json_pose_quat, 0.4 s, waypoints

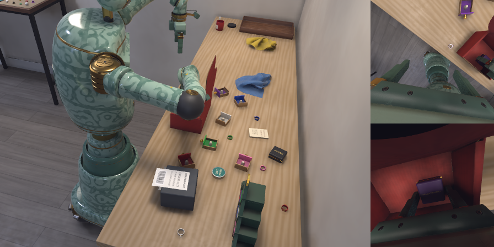R 383 -140 25, 0 0 -100, -39 -92 0, 66. L 380 158 225, 0 0 -100, 0 -100 0, 110. Base. Camera 188 -1160 854, 14 75 -64, 99 -15 4
{"right": {"position": [0.383, -0.140, 0.025], "rotation": [0.001, 0.979, -0.202, 0.002], "gripper": 0.066}, "left": {"position": [0.380, 0.158, 0.225], "rotation": [0.000, 1.000, 0.000, -0.001], "gripper": 0.110}, "base": [0.000, 0.000, 0.000]}

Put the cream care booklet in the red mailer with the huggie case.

{"right": {"position": [0.374, -0.145, 0.128], "rotation": [0.000, 0.979, -0.202, 0.003]}}
